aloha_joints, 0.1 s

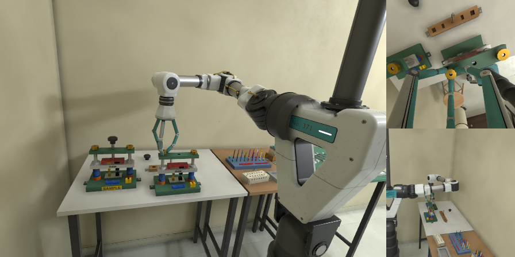R joints 46 103 -43 119 -82 87 71, 329 -439 183, 1 -1 -100, -62 78 -1, 23, tips 0 -17 199, 15 9 198, -16 10 199. Torso joints 358. Base. Camera 445 305 515, -30 -91 -28, -96 28 10
[0.804, 1.793, -0.745, 2.069, -1.429, 1.525, 1.244, 0.13, 0.000, -0.017, 0.199, 0.015, 0.009, 0.198, -0.016, 0.010, 0.199, 0.358, 0.000, 0.000, 0.000]

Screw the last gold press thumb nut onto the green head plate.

[0.767, 1.796, -0.715, 2.065, -1.423, 1.524, 1.950, 0.05, -0.001, -0.006, 0.195, -0.002, 0.003, 0.193, 0.003, -0.002, 0.192, 0.358, 0.000, 0.000, 0.000]
